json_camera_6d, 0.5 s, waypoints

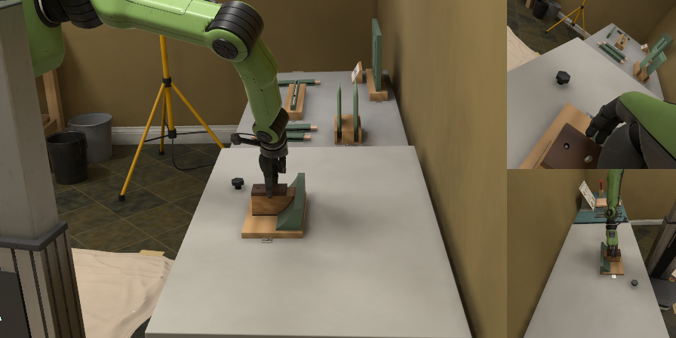R 42 41 1752, 5 93 37, 9 -37 92, 60, tips 15 8 124, 24 84 126, 7 83 125, -10 42 57. Base. Camera 771, -5 -93 -37
{"arm": {"position": [0.042, 0.041, 1.752], "rotation": [-0.995, 0.014, 0.101, 0.088, -0.372, 0.924], "gripper": 0.060, "thumb": [0.015, 0.008, 0.124], "index": [0.024, 0.084, 0.126], "middle": [0.007, 0.083, 0.125], "ring": [-0.010, 0.042, 0.057]}, "base": [0.000, 0.000, 0.000]}

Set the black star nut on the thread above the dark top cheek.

{"arm": {"position": [0.042, 0.041, 1.752], "rotation": [-0.995, 0.014, 0.101, 0.088, -0.372, 0.924], "gripper": 0.067, "thumb": [0.015, 0.005, 0.124], "index": [0.024, 0.088, 0.126], "middle": [0.007, 0.086, 0.125], "ring": [-0.010, 0.040, 0.066]}, "base": [0.000, 0.000, 0.000]}
